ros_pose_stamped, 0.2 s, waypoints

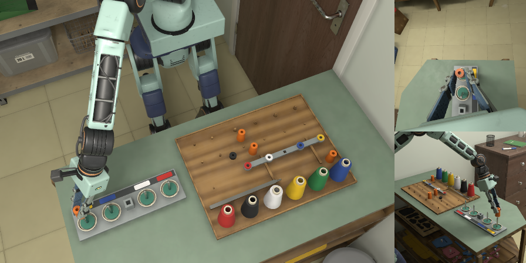R 530 -472 141, 13 -44 -89, -96 -28 0, 24. Base. Camera 993 -283 1221, -45 17 -87, 38 93 -2
pose: {position: {x: 0.5304, y: -0.4725, z: 0.1411}, orientation: {x: 0.778, y: -0.583, z: 0.187, w: 0.141}}
gripper: {position: 0.0240}
base: {forward: 0.0000, left: 0.0000, turn_left: 0.000}

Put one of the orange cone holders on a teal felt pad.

pose: {position: {x: 0.5305, y: -0.4735, z: 0.1371}, orientation: {x: 0.778, y: -0.584, z: 0.184, w: 0.138}}
gripper: {position: 0.0194}
